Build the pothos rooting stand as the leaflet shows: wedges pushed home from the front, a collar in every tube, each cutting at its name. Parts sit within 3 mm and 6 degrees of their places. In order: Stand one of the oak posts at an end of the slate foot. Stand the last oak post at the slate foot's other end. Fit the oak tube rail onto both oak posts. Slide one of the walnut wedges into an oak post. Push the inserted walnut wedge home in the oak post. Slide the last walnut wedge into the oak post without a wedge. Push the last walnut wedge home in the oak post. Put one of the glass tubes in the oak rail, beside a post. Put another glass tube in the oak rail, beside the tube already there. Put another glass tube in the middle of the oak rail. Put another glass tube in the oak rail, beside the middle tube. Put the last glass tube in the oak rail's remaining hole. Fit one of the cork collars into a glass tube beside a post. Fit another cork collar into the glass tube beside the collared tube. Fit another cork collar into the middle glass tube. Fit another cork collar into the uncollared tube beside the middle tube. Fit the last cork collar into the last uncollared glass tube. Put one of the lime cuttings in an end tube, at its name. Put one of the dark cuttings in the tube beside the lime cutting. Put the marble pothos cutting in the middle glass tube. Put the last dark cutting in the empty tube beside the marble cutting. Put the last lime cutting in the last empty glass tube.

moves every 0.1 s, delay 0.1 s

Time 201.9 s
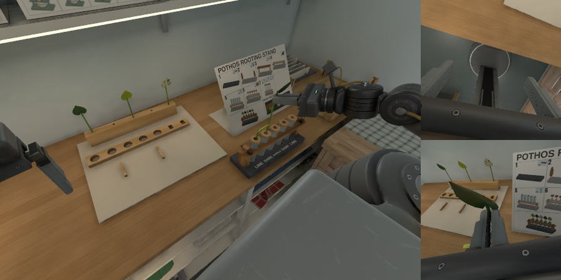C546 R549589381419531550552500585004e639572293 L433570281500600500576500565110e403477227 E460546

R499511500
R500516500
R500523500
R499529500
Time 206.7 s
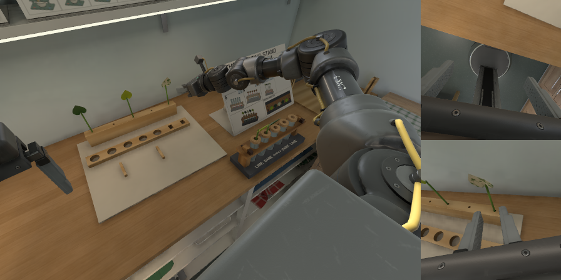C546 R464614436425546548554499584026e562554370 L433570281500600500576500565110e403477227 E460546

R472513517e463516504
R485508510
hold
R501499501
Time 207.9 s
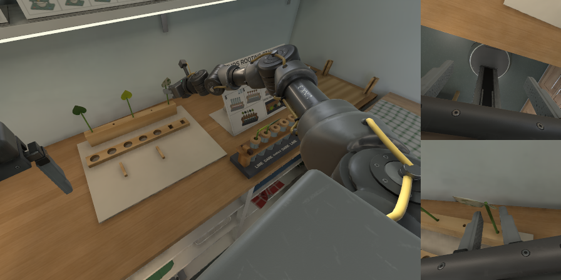C546 R450621444425544549555499584026e544562371 L433570281500600500576500565110e403477227 E460546

R496502503
R499500501
hold
hold
R500500500500500500474
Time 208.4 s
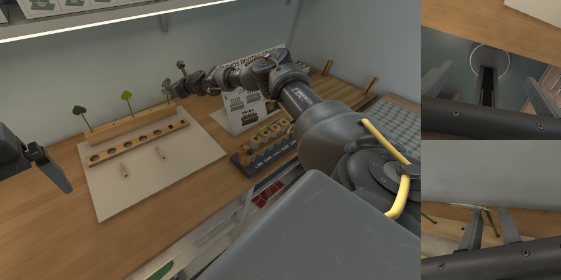C546 R449622445425544549555499584026e542563371 L433570281500600500576500565110e403477227 E460546

hold
hold
hold
hold
hold
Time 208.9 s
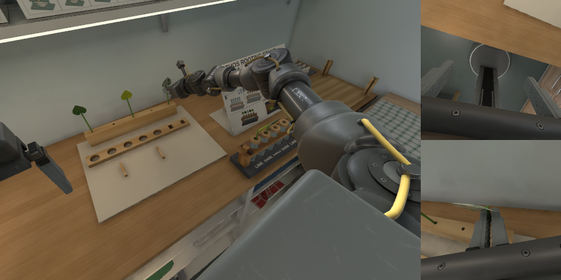C546 R449622445425544549555499584004e542563371 L433570281500600500576500565110e403477227 E460546

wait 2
R500487499
R501472499
R501456499
R503450497
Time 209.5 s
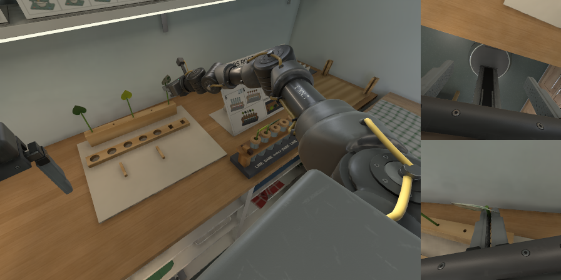C546 R449615445425544549555499584004e545558371 L433570281500600500576500565110e403477227 E460546

R511450491
R521455485e534466498
R533462479
R541468475
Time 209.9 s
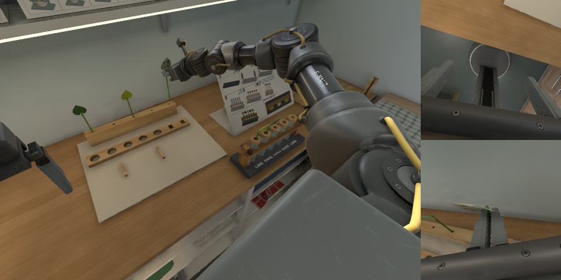C546 R455597441425544550555499584004e558545370 L433570281500600500576500565110e403477227 E460546

R546476472
R548479471
R551484471499499499500
R553487472
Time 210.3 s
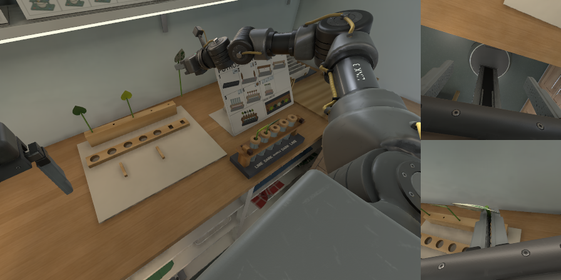C546 R473587430425544550555499584004e581541364 L433570281500600500576500565110e403477227 E460546

R553490474
R554492475499499500500
R555494476
R555495476499499500500
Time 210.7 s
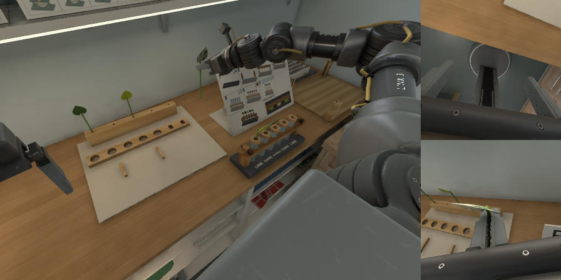C546 R494583420425545549554499584004e603546353 L433570281500600500576500565110e403477227 E460546

R555494475499499499500
R553492474
R552492472e535531460
R552493472e529535462
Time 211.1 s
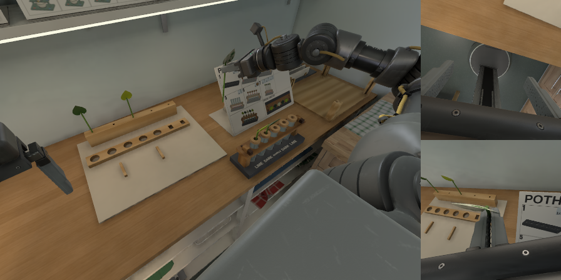C546 R518579409425545548554499584004e620556338 L433570281500600500576500565110e403477227 E460546

R552494471e525536461
R552496472498499499500e521531462
R553501472e518529461
R553505472
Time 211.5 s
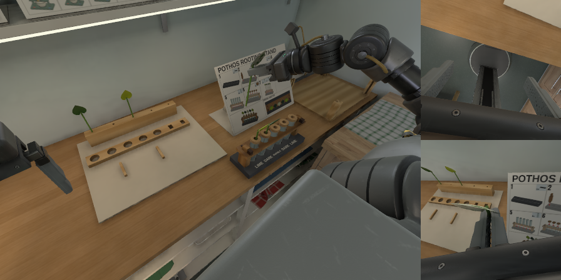C546 R536577399425546548553499585004e629570322 L433570281500600500576500565110e403477227 E460546

R550512474
R545519477499499500500e511521461
R532525484e507518469
R518526491e503514479
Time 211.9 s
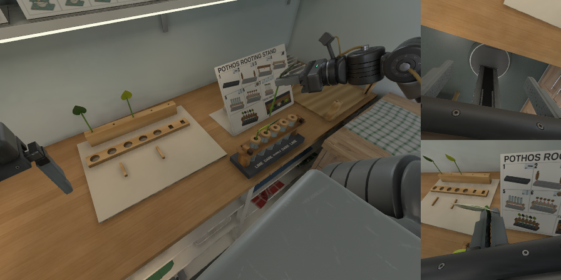C546 R555583390425547547553500585004e633579307 L433570281500600500576500565110e403477227 E460546

R506519497
hold
R500501500500500499500
hold
